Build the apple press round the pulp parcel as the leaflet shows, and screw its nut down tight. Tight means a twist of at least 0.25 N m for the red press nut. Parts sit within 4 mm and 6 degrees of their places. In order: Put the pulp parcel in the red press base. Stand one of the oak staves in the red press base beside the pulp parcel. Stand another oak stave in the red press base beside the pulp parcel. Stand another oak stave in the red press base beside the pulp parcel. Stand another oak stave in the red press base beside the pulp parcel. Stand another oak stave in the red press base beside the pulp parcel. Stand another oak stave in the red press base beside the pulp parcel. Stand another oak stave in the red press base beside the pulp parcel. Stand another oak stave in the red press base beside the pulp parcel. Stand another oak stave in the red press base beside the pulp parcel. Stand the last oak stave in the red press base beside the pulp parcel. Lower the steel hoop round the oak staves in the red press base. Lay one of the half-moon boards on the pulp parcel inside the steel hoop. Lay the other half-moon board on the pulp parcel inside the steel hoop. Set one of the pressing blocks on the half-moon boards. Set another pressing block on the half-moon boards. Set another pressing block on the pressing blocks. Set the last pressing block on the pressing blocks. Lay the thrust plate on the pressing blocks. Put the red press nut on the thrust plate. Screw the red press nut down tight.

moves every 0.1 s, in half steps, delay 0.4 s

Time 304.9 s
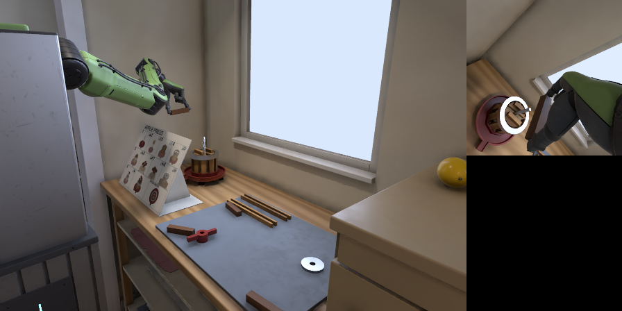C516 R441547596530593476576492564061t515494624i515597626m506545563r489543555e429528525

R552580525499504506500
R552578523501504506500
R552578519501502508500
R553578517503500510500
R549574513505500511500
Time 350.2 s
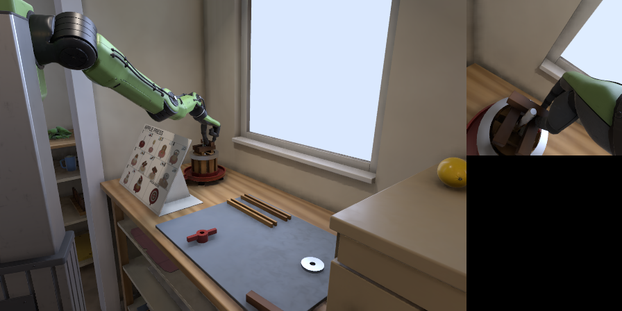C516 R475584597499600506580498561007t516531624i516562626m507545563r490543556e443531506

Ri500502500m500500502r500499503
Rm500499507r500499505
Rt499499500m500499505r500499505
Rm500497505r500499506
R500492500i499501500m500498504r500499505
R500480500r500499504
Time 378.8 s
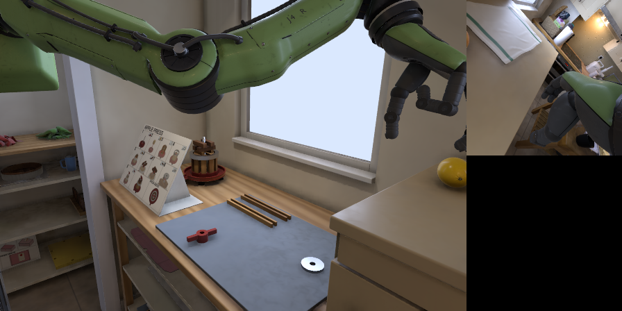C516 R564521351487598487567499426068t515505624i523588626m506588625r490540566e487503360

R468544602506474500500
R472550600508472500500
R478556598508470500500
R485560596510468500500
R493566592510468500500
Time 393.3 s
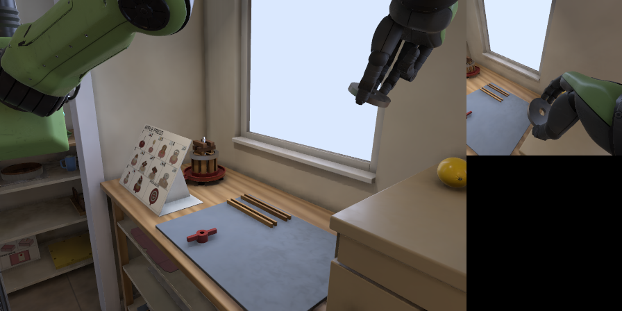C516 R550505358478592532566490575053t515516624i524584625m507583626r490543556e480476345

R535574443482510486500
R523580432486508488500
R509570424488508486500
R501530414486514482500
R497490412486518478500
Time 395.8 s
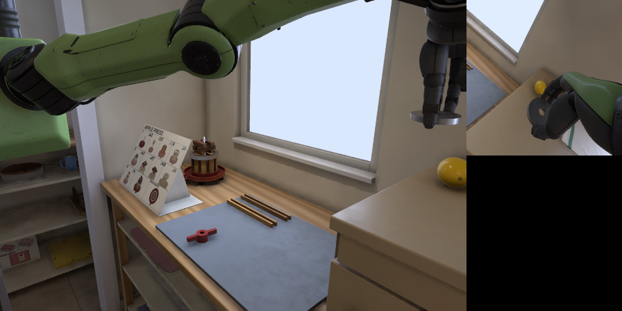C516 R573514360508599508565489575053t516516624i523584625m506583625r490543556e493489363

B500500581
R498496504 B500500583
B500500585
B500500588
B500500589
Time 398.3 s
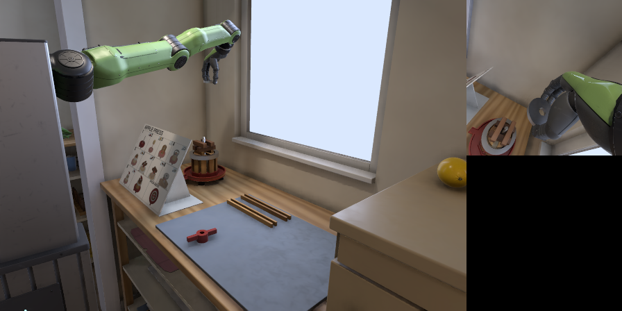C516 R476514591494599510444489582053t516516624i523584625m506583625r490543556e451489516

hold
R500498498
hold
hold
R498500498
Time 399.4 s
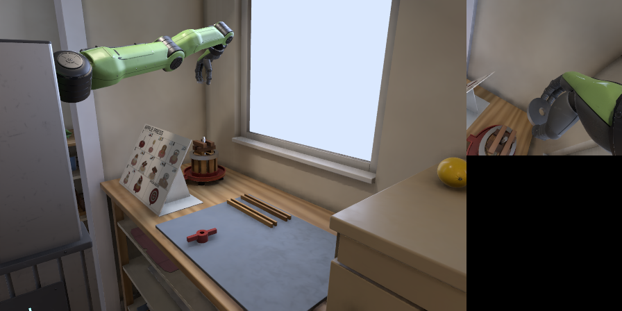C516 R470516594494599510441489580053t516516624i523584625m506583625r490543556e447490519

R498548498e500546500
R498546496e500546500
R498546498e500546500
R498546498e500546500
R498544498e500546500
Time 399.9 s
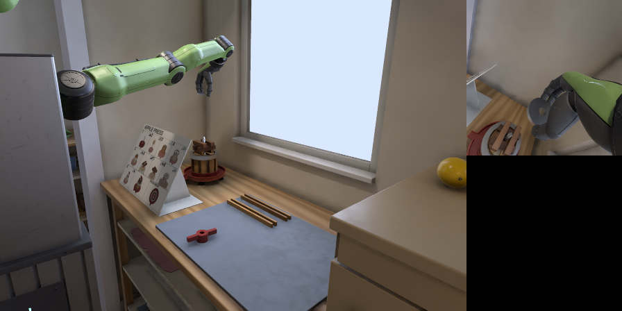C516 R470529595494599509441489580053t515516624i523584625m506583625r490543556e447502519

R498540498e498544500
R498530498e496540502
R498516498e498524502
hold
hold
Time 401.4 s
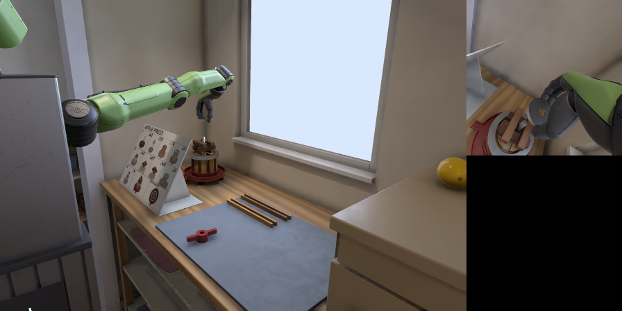C516 R470559597494600507440491579053t515516624i523584625m506583625r490543556e449522518

hold
hold
hold
hold
R498498500
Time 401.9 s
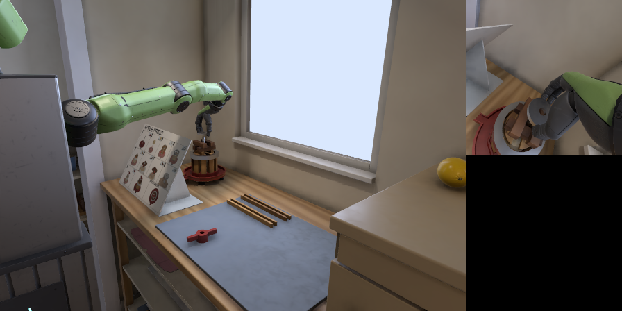C516 R468573597494600504438493579053t515516624i523584625m506583625r490543556e451525517

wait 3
R498514502500498496500
R496530502502494494500
R496532500
R498524500
R500518500500502500500
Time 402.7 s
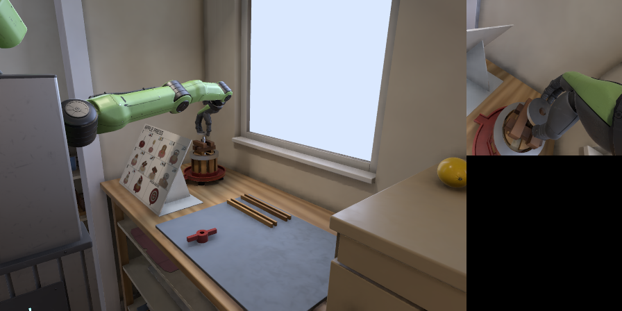C516 R468572597494600504438493578053t515516624i523584625m506583625r490543556e451525517

R500516500
hold
R498502500
hold
hold
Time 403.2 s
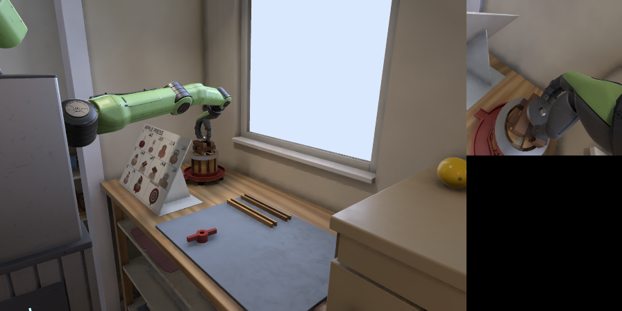C516 R468579598497600505437494577053t515516624i523584625m506583625r490543556e452527516

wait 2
R500498498t500507499i500497500m500496499
Rt499500500i500499500m500499500
Rt500499500i500502500m500501500
Rt500498500i500503500m500503500
Rt501497500i500504500m500504500
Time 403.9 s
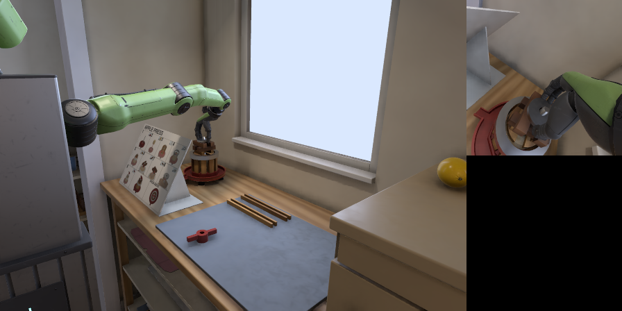C516 R468581598497600505437494577053t515516624i523584625m506583625r490543556e453527516

Rt500490500i500507500m500507500r500499502
Rt500491500i500503500m500504500r500498506
Rt500494500m500501500r500497507
Rr500498506
Ri500499500r500499504
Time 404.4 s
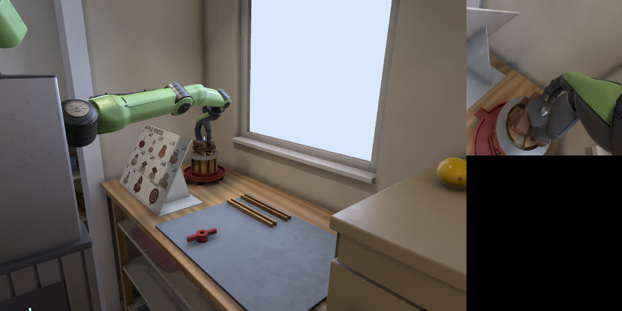C516 R468581597497600505437494577060t515512625i524587625m506587625r490543556e453527516

R500492500r500500503
R500478500
R500460502
R498442500
R498446500
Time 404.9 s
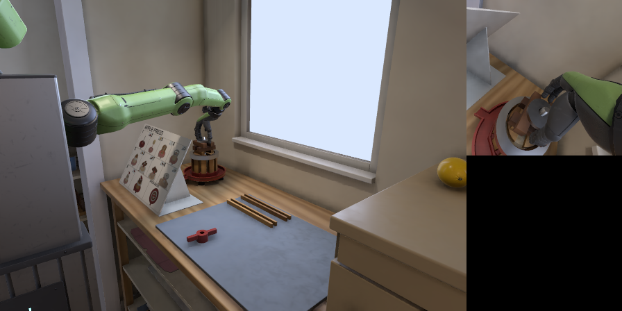C516 R468581597497600505437494577070t515504625i524590625m506589625r490540564e453527516

R498470498
hold
hold
hold
R468478498498490504500t500508500i500495500m500495500
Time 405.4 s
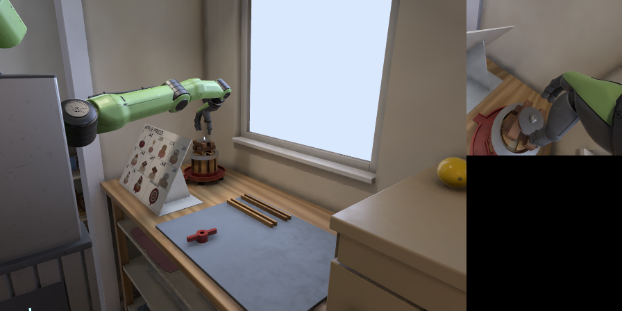C516 R468570598497600505437494577070t515504625i524589625m506589625r490540566e450525517

R434454496494480508500t500510500
R416442496492474508500t500504500i500495500m500495500
R414448494492474508500t500503500i500495500m500495500
R412456493492474508500t500502500i500495500m500495500
R410462491492474508500t500504500i500498500m500499500
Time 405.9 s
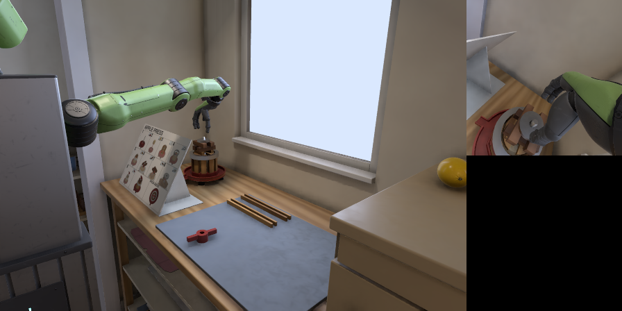C516 R464567597494600504433493574064t515508625i524587625m506587625r490540566e450524518

R406470491492474508500t500501500i500498500m500498500
R404476489494476506500t500503500i500498500m500497500
R404484487494476504500t500508499i500495500m500494499r500500498
R402490485494476502500t500500499i500499500m500499500r500500501
R402500483494478502500t500498500i500501500m500502500r500500501
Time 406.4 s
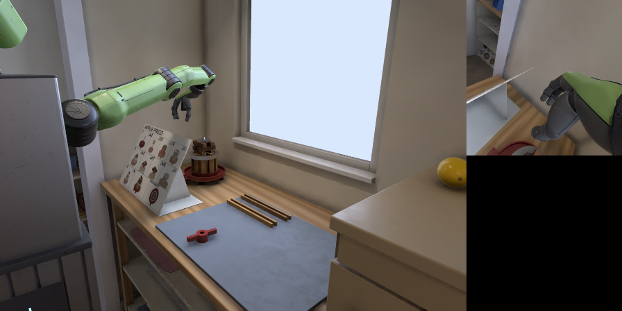C516 R441555595488599494418493557052t515514625i524581625m506581625r490540566e443515520

R404506481496480500500r500500501
R406516477498480500500
R414518474498482498500
R444514482498488498500
R480504492500496500500
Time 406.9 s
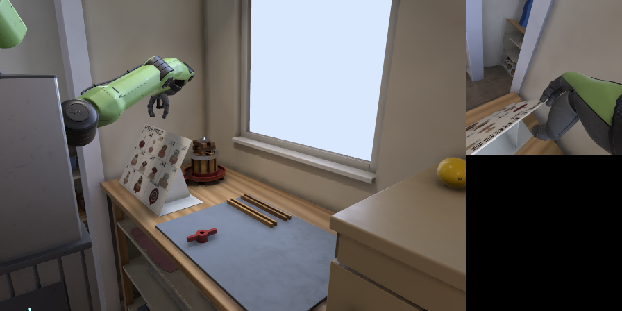C516 R416552591488598486408494539048t515516624i524579625m506579625r490540566e437506520

hold
R504500500
hold
B500500496
B500500489
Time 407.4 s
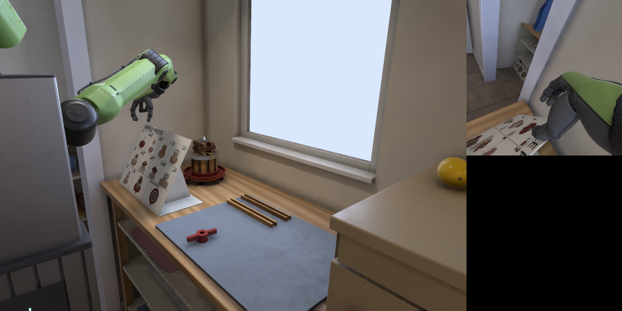C516 R401555587491598484404496529050t515515624i524579625m506580625r490540566e433500520

B500500479
B500500470
B500500462
R502500500 B500500454
B500500447
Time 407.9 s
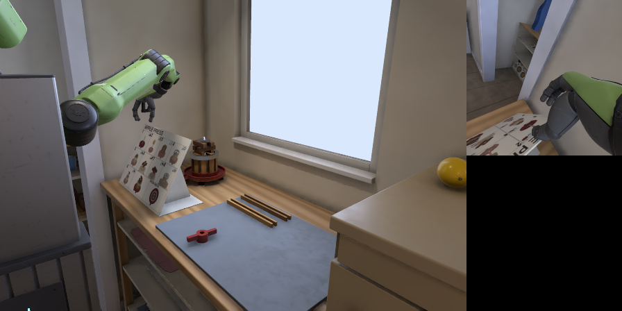C516 R404555586491598484405496531050t515515624i524579625m506580625r490540566e435501519

B500500440
R502498498 B500500434
R502498498 B500500428
B500500424
B500500420
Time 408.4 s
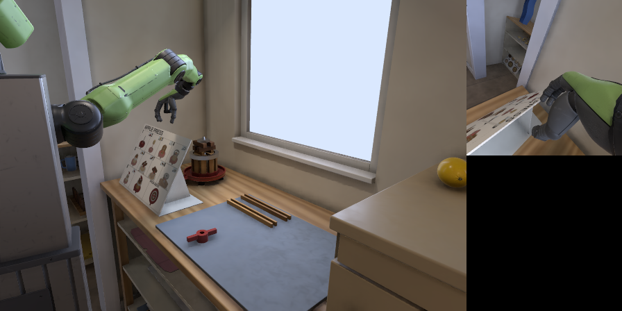C516 R432556579488598486411496546050t515515624i524579625m506580625r490540566e450501509

R500500500 B500500417
B500500415
B500500414
B500500413
R499498498 B500500413
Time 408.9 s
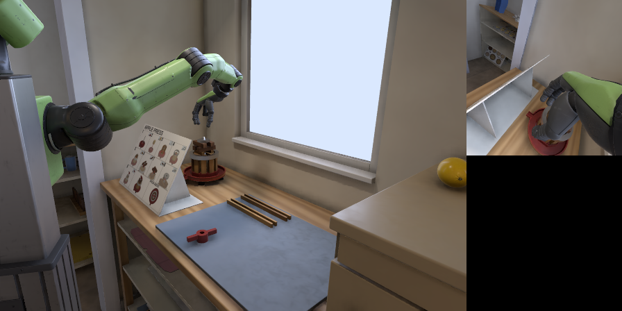C516 R475555557484598489427496568050t515515624i524579625m506580625r490540566e473501486

B500500415
B500500418
B500500421
R499500502 B500500425
B500500430
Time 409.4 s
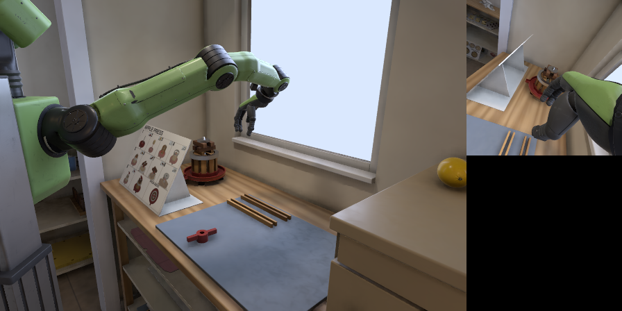C516 R515555519482598495451496587050t515515624i524579625m506580625r490540566e490501452

B500500436
B500500442
R498500503 B500500449
B500500457
B500500465
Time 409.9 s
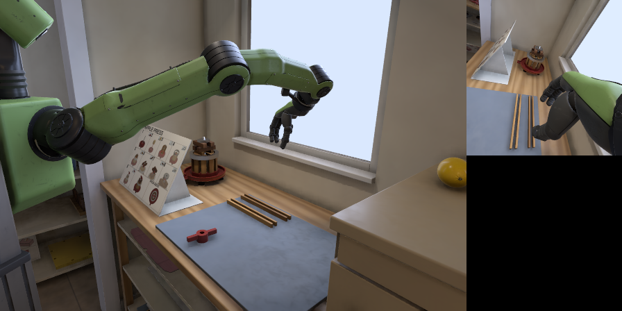C516 R539555477481598500476496597050t515515624i524579625m506580625r490540566e497501418

B500500473
R499498504 B500500482
B500500491
R499500504
hold
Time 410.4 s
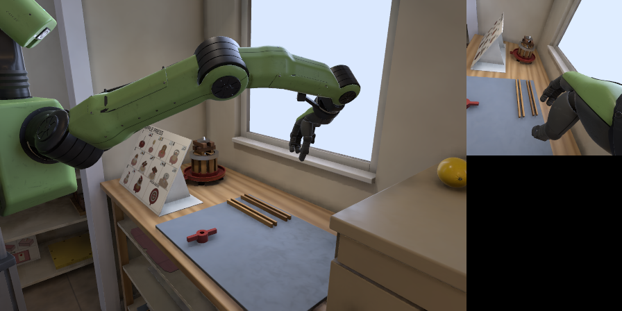C516 R547556449482598503493496600050t515515624i524579625m506580625r490540566e496501396

hold
hold
hold
R500510500e500512500
R500528500e500528500
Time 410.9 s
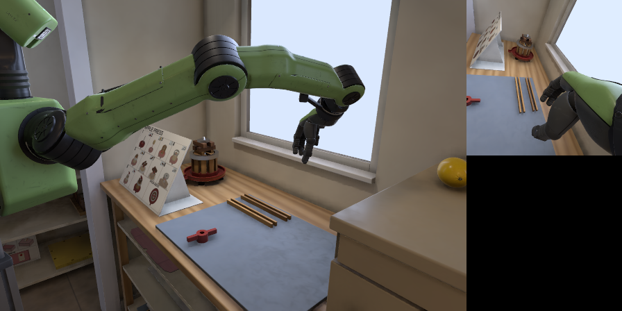C516 R547556446482598503495496600050t515515624i524579625m506580625r490540566e495501392

R500544500e500542500
R500554500e501546498
R500552500e501546498
R499544502e500544500
R497540501e500544500
R500532500e497540501
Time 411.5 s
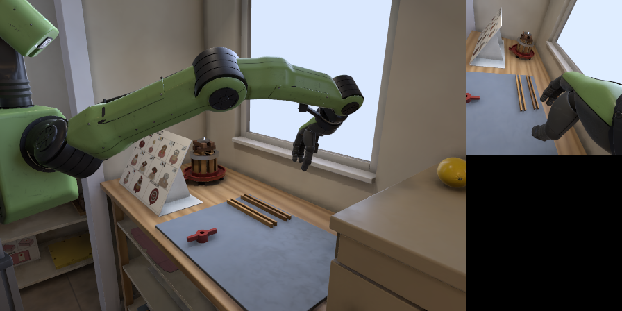C516 R547562446482598503495496600050t515515624i524579625m506580625r490540566e495505392

Re499524502
R500502500
hold
hold
hold
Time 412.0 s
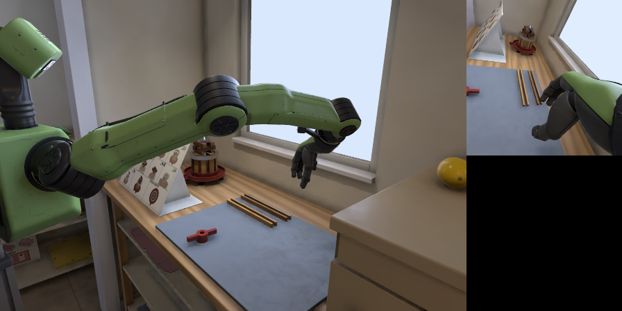C516 R547573446482598503495496600050t515515624i524579625m506580625r490540566e496517392

R467526514500488506500
R432548529499478510500
R413558537498474512500
R411554536499474510500
R408552533499476510500
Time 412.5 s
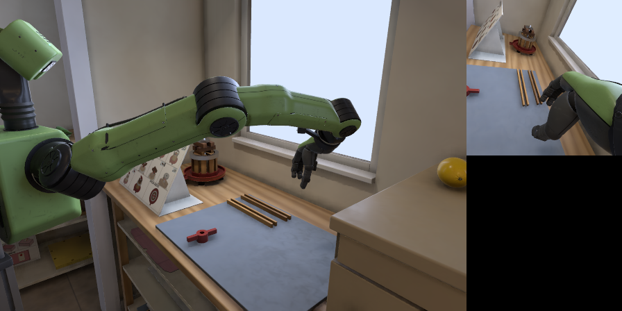C516 R547573446482598503494496600050t515515624i524579625m506580625r490540566e495518392

R407550528499478508500
R406550526500478506500
R406550526499480504500
R403548521497482503500
R405546517497484501500
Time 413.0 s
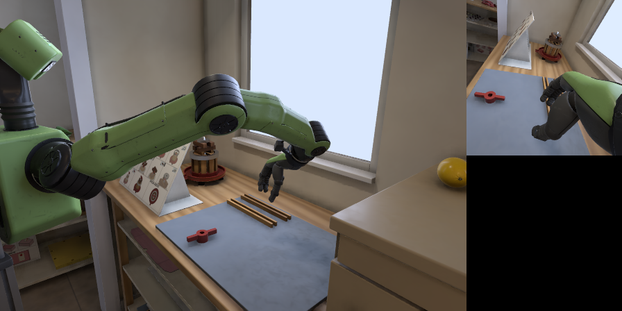C516 R524588454472596496472496596050t515515624i524579625m506580625r490540566e495517393

R422538510499486502500
R443528505500490500500
R461518503500494500500
R470510500500496500500
R479508499500496500500
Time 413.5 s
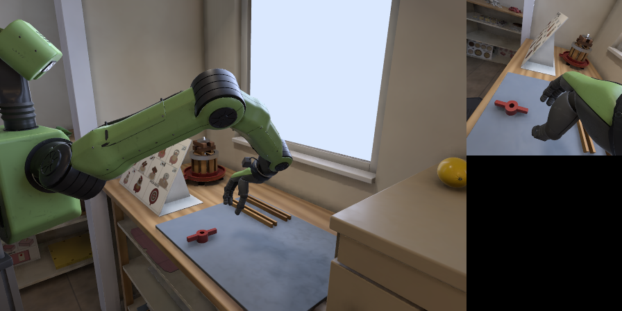C516 R499600459471595489456497590050t515515624i524579625m506580625r490540566e494514396

R485506499
R489504500
R492502499
hold
R498502499
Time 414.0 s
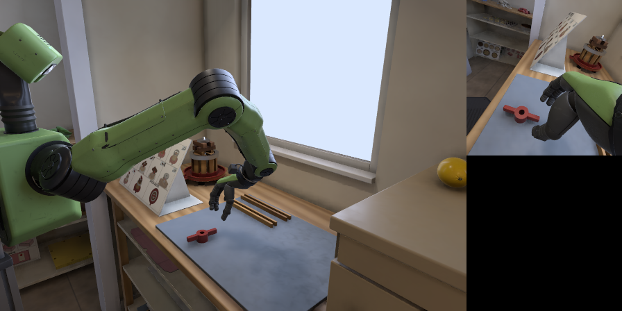C516 R491604460471595487452497588050t515515624i524579625m506580625r490540566e494515397

R498502499500498500500
R497502501
R496500501
R496502501
hold
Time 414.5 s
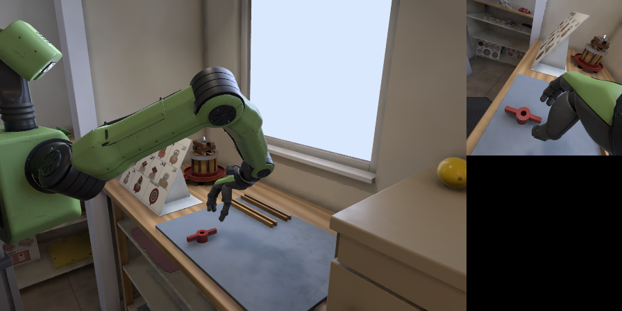C516 R489605460471595487452497587050t515515624i524579625m506580625r490540566e494514397

R497502501
hold
R496500501
R496500501
R496502501
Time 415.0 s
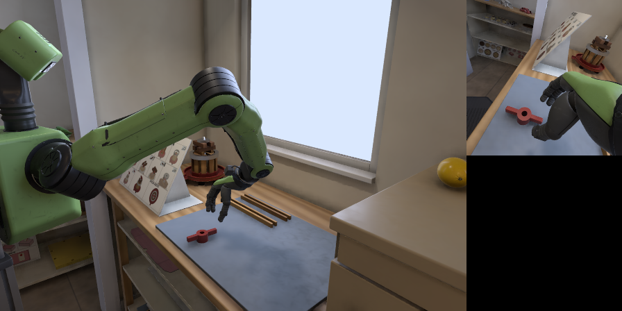C516 R489605460472595487451497587050t515515624i524579625m506580625r490540566e494514398

R497502501500498500500
R496502501
hold
hold
hold
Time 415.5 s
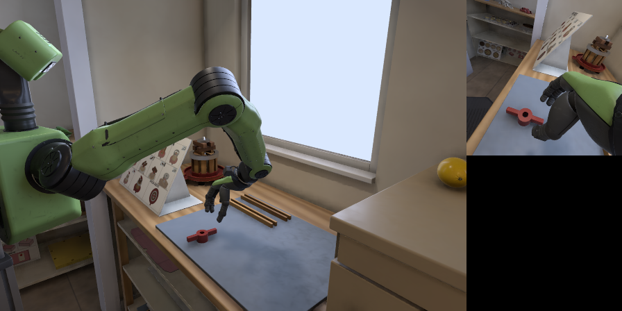C516 R488606460472595487451497587050t515515624i524579625m506580625r490540566e494514398

hold
hold
hold
R501502498
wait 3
R497502501
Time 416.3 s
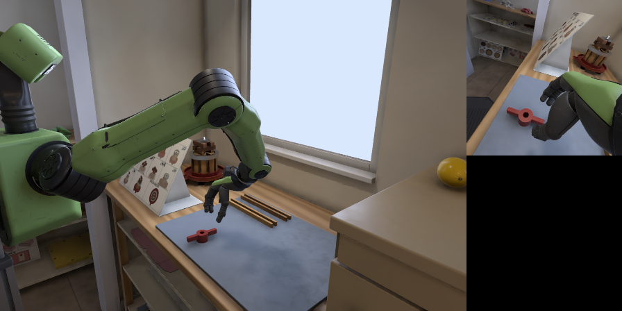C516 R487606460472595487450497587050t515515624i524579625m506580625r490540566e493514398

R498506499499498497500
R496508499
R496506499500498500500
R494504498500498500500
R492504497
R485506499500498500500
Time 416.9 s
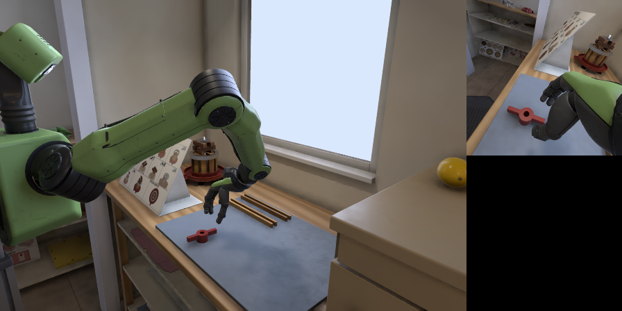C516 R487607459472595486449498586050t515515624i524579625m506580625r490540566e494515398

R477510500500496500500
R465514498499494497500
R457516495499494497500
R469512497
R488506498500498500500
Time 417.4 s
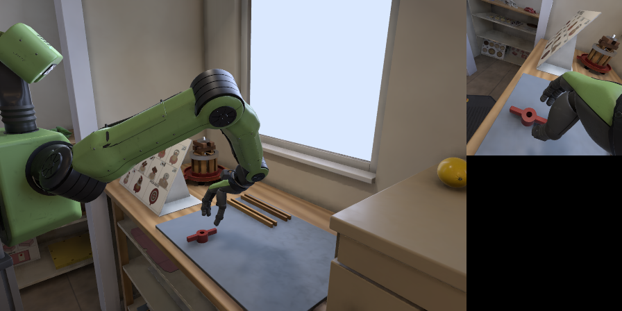C516 R485609459472595485448498585050t515515624i524579625m506580625r490540566e494515399

hold
hold
hold
hold
hold
